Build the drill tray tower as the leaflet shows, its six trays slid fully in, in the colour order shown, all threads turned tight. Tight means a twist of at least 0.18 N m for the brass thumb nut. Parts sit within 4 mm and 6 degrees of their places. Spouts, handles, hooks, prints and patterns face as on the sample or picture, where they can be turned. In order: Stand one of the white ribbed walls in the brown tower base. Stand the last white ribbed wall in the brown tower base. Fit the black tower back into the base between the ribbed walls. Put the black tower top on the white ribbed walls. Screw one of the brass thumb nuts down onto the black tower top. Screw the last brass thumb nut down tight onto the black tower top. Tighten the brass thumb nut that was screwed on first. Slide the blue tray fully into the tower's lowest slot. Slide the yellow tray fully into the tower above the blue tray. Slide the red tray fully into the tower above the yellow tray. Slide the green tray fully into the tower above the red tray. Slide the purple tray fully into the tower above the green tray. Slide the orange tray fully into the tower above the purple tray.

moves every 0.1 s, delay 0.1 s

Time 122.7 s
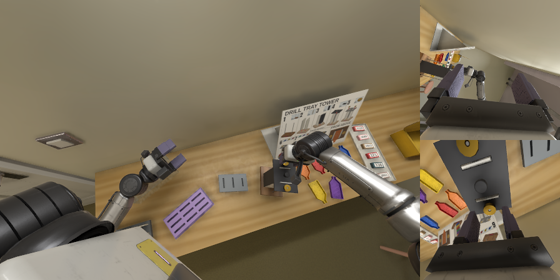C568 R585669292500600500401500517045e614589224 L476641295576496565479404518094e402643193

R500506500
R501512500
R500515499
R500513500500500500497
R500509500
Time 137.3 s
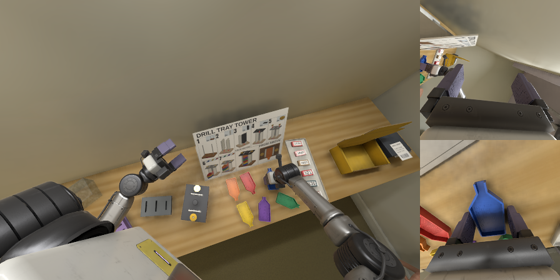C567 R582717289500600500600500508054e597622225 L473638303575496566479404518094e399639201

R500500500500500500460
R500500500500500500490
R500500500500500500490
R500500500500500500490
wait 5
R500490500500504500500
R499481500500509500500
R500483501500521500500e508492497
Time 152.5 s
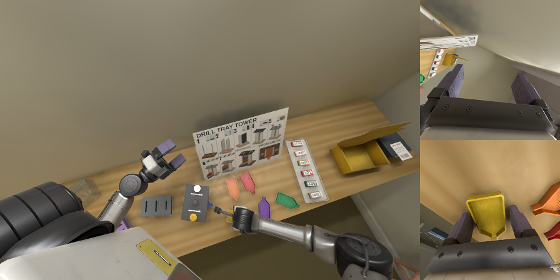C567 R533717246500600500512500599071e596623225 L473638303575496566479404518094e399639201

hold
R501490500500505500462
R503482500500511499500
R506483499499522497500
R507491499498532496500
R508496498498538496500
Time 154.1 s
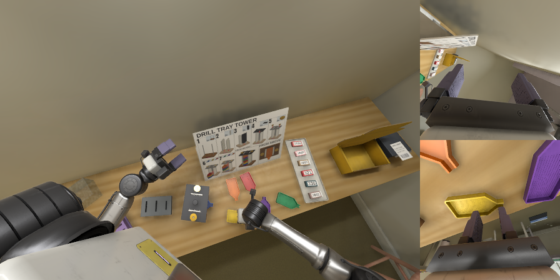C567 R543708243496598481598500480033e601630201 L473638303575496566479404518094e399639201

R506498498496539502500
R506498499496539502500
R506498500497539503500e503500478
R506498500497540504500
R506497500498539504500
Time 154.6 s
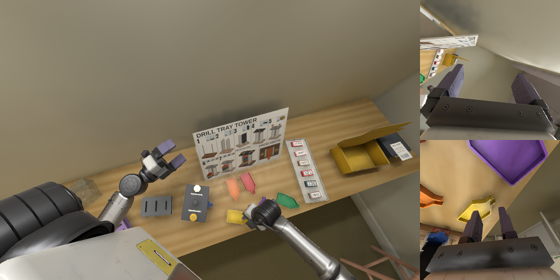C567 R546707243478596484561500421033e602631189 L473638303575496566479404518094e399639201

R506497500498539504500
R507497501499539504500
R506498502500535504500
R505498501500529504500
R503499501500517502500
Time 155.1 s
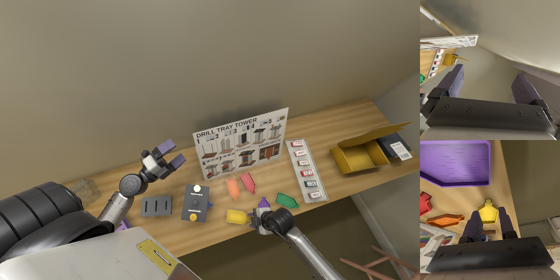C567 R549706243465594501498500400033e602631176 L473638303575496566479404518094e399639201

R502500500500506501500
R500500501
R500500500500500500500e502498502
hold
hold
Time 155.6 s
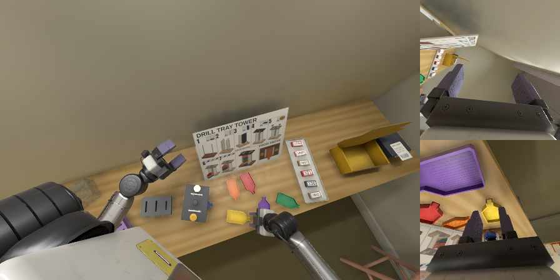C567 R550705244464593504487500401033e602631175 L473638303575496566479404518094e399639201

R500510500
R500519500
R499522499
R499519499501500500466
R500513499
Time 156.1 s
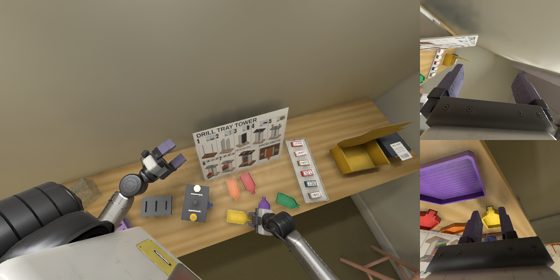C567 R550712244464593504488500401033e599634176 L473638303575496566479404518094e399639201

R500507500
hold
hold
hold
hold
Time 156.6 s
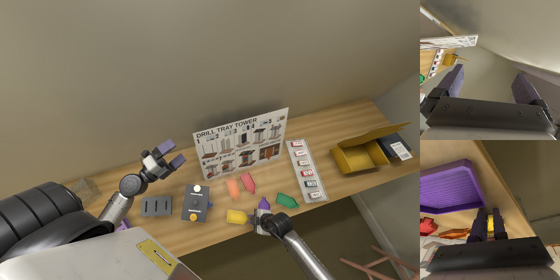C567 R550715243464593505488501401014e598635176 L473638303575496566479404518094e399639201

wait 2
R497489503
R492479508
R482472517500499500500
R471472523e496506524
R463478526499498500500
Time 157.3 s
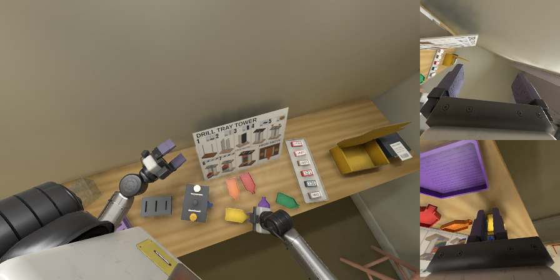C567 R545706248464593505488501401014e598635181 L473638303575496566479404518094e399639201

R462487524
R466496516500499501500
R474501507
R486502501
hold
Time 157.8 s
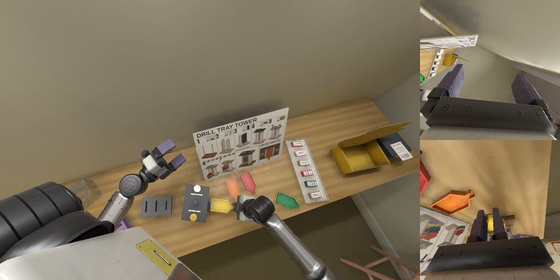C567 R528702256464593504490500400014e591641190 L473637303575496566479404518094e399639201

hold
hold
R494501500
R487501501500500499500
R481501501
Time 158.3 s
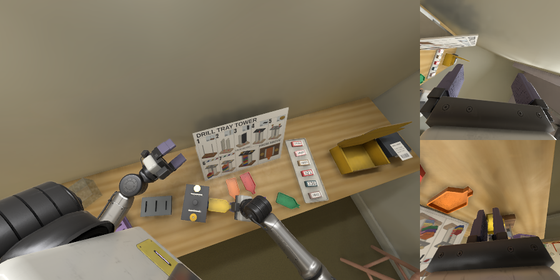C567 R526702256464593504490500400014e590642191 L473637303575496566479404518094e399639201

R478501502
R474501502
R470500504e484509513
R470500504
R473500503
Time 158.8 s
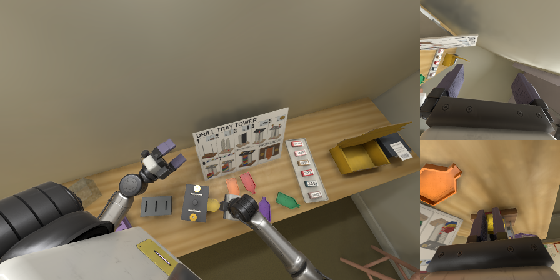C567 R513703258465594504490500400014e582647196 L473638303575496566479404518094e399639201

R480501501
R486501501500500500516
hold
R498500500
hold
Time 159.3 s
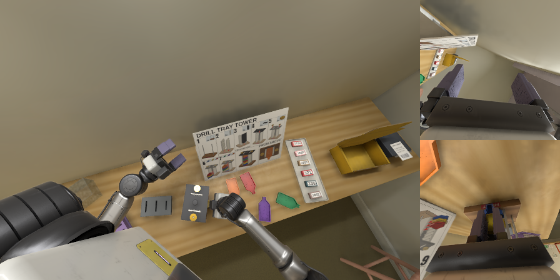C567 R505703258465594504490500400016e577649198 L473637303575496566479404518094e399639201

hold
hold
hold
hold
R512499499
R524498498500498500504
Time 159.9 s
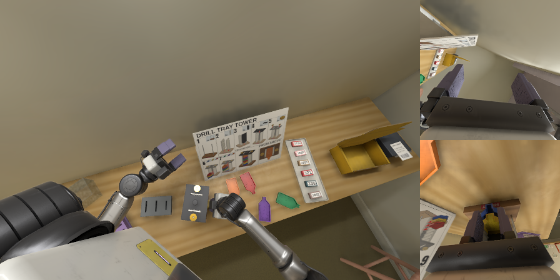C567 R506703258465594504490500400030e578649197 L473637303575496566479404518094e399639201

R535498498500492499500
R537499500500484498500
R535501504500473495500
R532502506501464493500e519479528
R529503508502460493500e516479530
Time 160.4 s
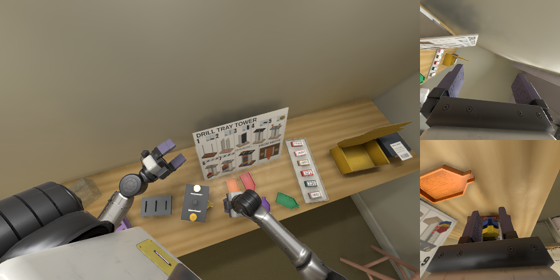C567 R524703259472596493526500404034e589640202 L473637303575496566479404518094e399639201

R529503508503460494500e513480527
R528504507504459494500
R528503508505459494500
R528504509505459495500
R528503510506459496500
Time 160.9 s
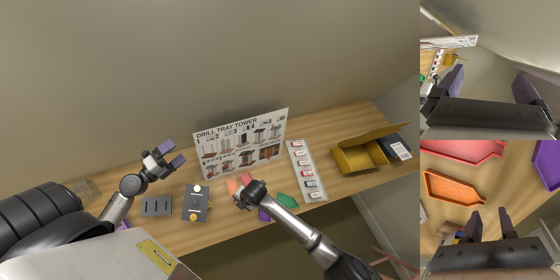C567 R539705263491599486584500446034e595631213 L473638303575496566479404518094e399639201

R528503510506459497500
R528503510507459498500
R528504510507460499500
R526504510507461500500e513482505
R522503508506466501500
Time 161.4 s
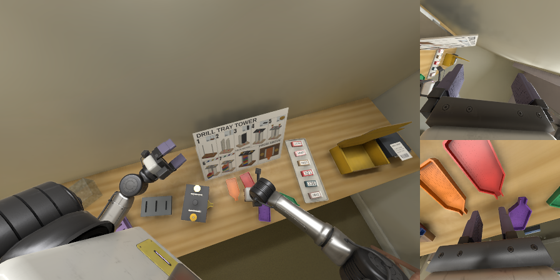C567 R553707268501600496599500515034e601622217 L473638303575496566479404518094e399639201

R517501507505473501500
R509501503502485501500
hold
hold
hold
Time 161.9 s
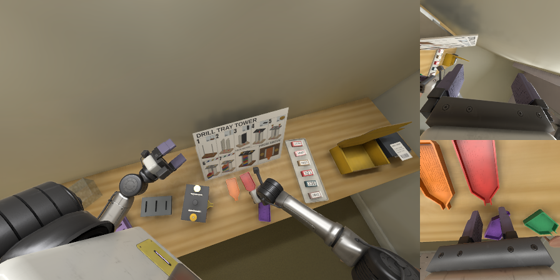C567 R558707270500600500592500540034e604619218 L473638303575496566479404518094e399639201

R500500500
hold
R499505500
R499514500501500500500
R498520500
R499521500
R500516500500500500466
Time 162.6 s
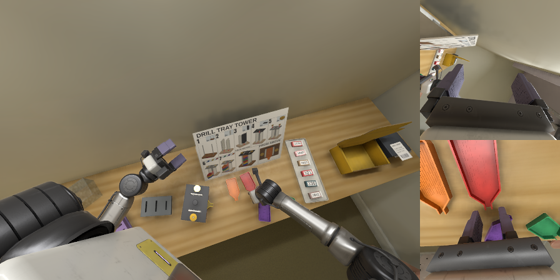C567 R557713270500600500592500539034e601622218 L473638303575496566479404518094e399639201

R500509500
R500503500
hold
hold
hold
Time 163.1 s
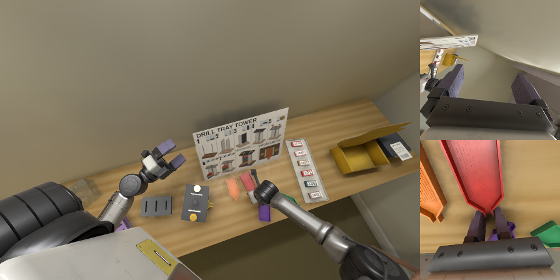C567 R557717270500600500592500539015e600624218 L473638303575496566479404518094e399639201

hold
hold
hold
R504490502500497500500
R509482504500491500500
R522482511500481500500
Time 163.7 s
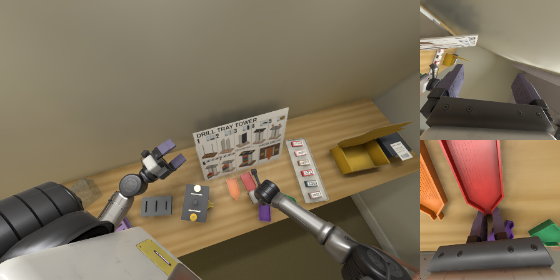C567 R559713271500600501590500544014e602621218 L473638303575496566479404518094e399639201

R532490515500471500500
R535499518500468500500
R531508515500472500500
R518515510500483500500
R507518503500493500520
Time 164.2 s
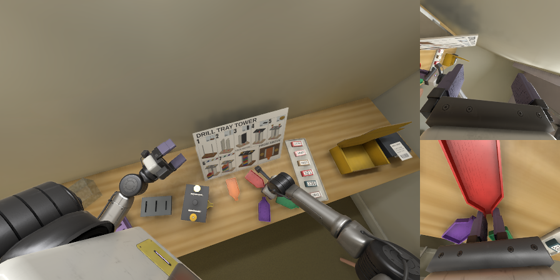C567 R574714278500600500561500579014e603615223 L473638303575496566479404518094e399639201

R500512500e495504505
hold
R500501500
hold
hold
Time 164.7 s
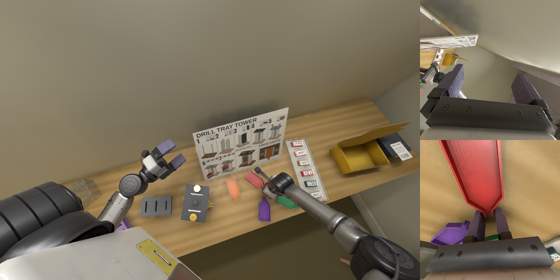C567 R574717278500600500560500580032e602616224 L473637303575496566479404518094e399639201

hold
hold
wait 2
R499489501502500503500
R498480502506500508500
R497477503512500517500
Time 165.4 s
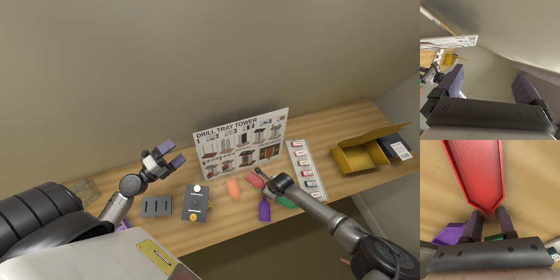C567 R573714279497600502560500580034e605614221 L473637303575496566479404518094e399639201

R495480503518500525500
R494483504520500526500
R496486504518500522500
R497492504511500513500
hold
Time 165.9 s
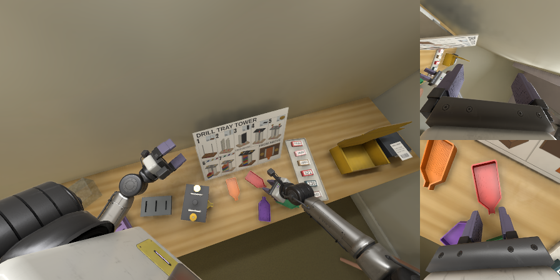C567 R571705281460587530560500580034e611615206 L473637303575496566479404518094e399639201

hold
hold
R501509499
R501518499500501501500
R500522500
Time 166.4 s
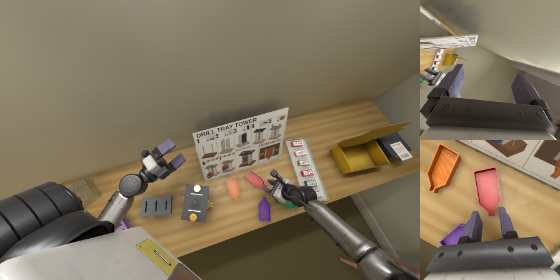C567 R571707281459586531560500580034e610617206 L473637303575496566479404518094e399639201

R500520500500500500465
R501513500
R500506500
hold
hold
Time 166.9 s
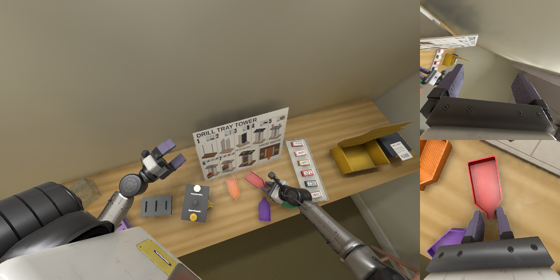C567 R571714281459586531560500580017e607621207 L473637303575496566479404518094e399639201

hold
hold
hold
hold
R499490499
R496481497500498500500
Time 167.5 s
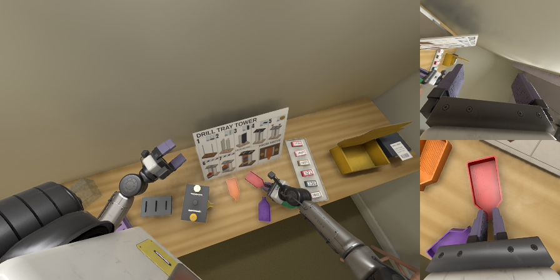C567 R571713280459586531560500580014e607620206 L473637303575496566479404518094e399639201

R485478490500493500500
R471481481500488500500e509487497
R461483476500485501500e507489499
R459484474500484501500
R459485474500483500500
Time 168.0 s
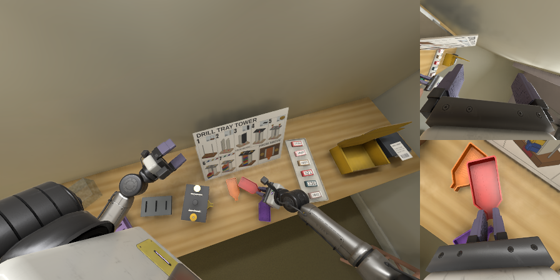C567 R557703271453586522543500590014e612614205 L473638303575496566479404518094e399639201

R459486473500483500500
R459485474499483500500
R459486474499484500500
R460488480500486500500
R463493485500489501500
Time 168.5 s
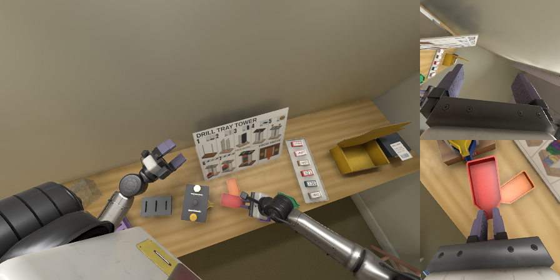C567 R536696258450586508515500599014e611614207 L473638303575496566479404518094e399639201

R469498493
R477501498e491508511
R487501501
hold
hold
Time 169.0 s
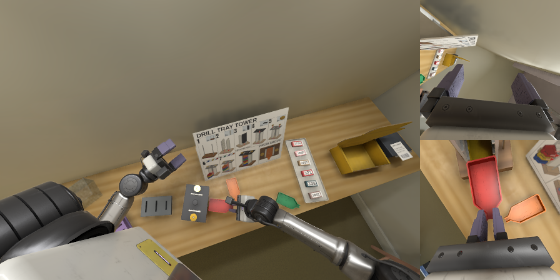C567 R526695256449586505510500599014e608617211 L473638303575496566479404518094e399639201

hold
R494501501
R487502501500499499500
R480501502
R478500502
